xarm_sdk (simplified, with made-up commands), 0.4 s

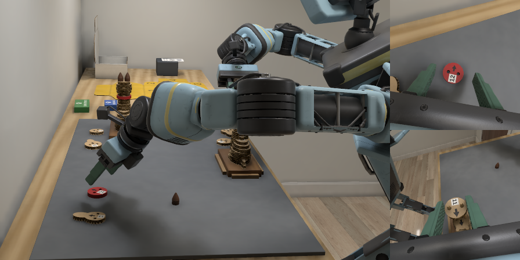R 415 -29 192, -28 78 -56, 94 33 0, 37. L 695 275 65, 61 -17 -78, -27 -96 0, 66. Base. Camera 272 1290 515, 19 -94 -30, -98 -21 4
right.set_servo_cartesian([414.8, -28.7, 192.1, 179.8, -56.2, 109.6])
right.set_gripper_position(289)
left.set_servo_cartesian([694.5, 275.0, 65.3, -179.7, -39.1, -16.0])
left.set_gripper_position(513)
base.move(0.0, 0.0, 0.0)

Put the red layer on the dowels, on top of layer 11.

right.set_servo_cartesian([414.4, -27.9, 142.0, 179.9, -56.0, 109.5])
right.set_gripper_position(216)
left.set_servo_cartesian([705.1, 271.3, 35.7, -179.7, -39.1, -16.0])
base.move(0.0, -0.1, 0.0)
